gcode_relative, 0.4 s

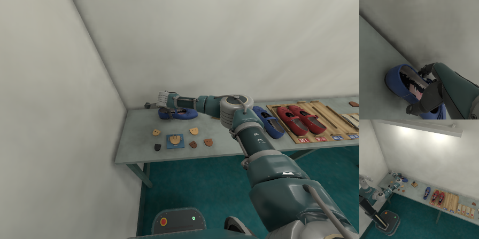R 682 -1 37, 0 -21 -98, 100 -1 0, 83, tips 15 -2 125, 23 95 126, 6 96 125, -10 40 66, -21 39 59. Base. Head -5 50. Camera 132 -9 616, 64 -5 -77, -9 -100 0

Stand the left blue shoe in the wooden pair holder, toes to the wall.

G91 G1 X-0.6 Y0.3 Z-9.0 A-0.1 B-0.3 C-0.6 S83.5
M100 (ring) -0.9 -0.9 0.4
